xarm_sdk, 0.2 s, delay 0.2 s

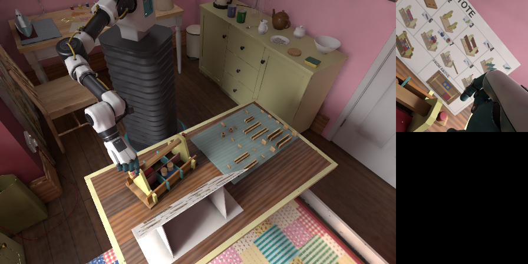R 379 -742 223, -1 -7 -100, 93 -37 2, 32, tips 15 15 124, 15 79 126, 7 44 69, -10 41 60, -22 40 55. Base. Camera 773 -1116 966, -23 63 -74, 93 37 3
arm.set_servo_cartesian([379.4, -742.0, 222.7, 178.9, 3.7, 68.5])
arm.set_gripper_position(279)
arm.move_thumb(15.2, 14.8, 124.4)
arm.move_index(14.9, 78.9, 125.7)
arm.move_middle(6.6, 43.9, 69.0)
arm.move_ring(-10.3, 41.0, 59.8)
arm.move_little(-21.9, 39.8, 55.0)
base.move(0.0, 0.0, 0.0)

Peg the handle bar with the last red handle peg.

arm.set_servo_cartesian([370.9, -781.1, 287.3, 179.0, 3.6, 68.5])
arm.set_gripper_position(301)
arm.move_thumb(15.3, 13.3, 124.3)
arm.move_index(14.9, 80.2, 125.8)
arm.move_middle(6.6, 43.9, 74.0)
arm.move_ring(-10.2, 40.3, 63.9)
arm.move_little(-20.9, 38.8, 59.0)
